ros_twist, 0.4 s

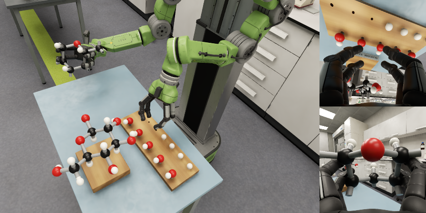R 568 -167 195, 71 59 39, 64 -77 0, 93, tips 17 -57 146, 18 52 145, -18 53 145, -18 -49 145. L 456 199 118, 39 9 -91, -26 97 -2, 39, tips 18 27 147, 18 -27 146, -18 -27 147, -18 27 146. Base. Camera 781 573 716, -47 -50 -73, -78 62 8

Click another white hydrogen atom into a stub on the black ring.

right_twist: {linear: {x: 0.000, y: 0.000, z: 0.000}, angular: {x: 0.00, y: 0.00, z: 0.00}}
right_gripper: {position: 0.078}
right_thumb: {thumb_x: 0.000, thumb_y: 0.000, thumb_z: 0.000}
right_index: {index_x: 0.000, index_y: 0.000, index_z: 0.000}
right_middle: {middle_x: 0.000, middle_y: 0.000, middle_z: 0.000}
right_ring: {ring_x: 0.000, ring_y: 0.000, ring_z: 0.000}
left_twist: {linear: {x: -0.045, y: 0.081, z: -0.099}, angular: {x: 0.03, y: -0.03, z: 0.00}}
left_gripper: {position: 0.038}
left_thumb: {thumb_x: 0.000, thumb_y: 0.000, thumb_z: 0.000}
left_index: {index_x: 0.000, index_y: 0.000, index_z: 0.000}
left_middle: {middle_x: 0.000, middle_y: 0.000, middle_z: 0.000}
left_ring: {ring_x: 0.000, ring_y: 0.000, ring_z: 0.000}
cmd_vel: {linear: {x: 0.000, y: 0.000}, angular: {z: 0.000}}
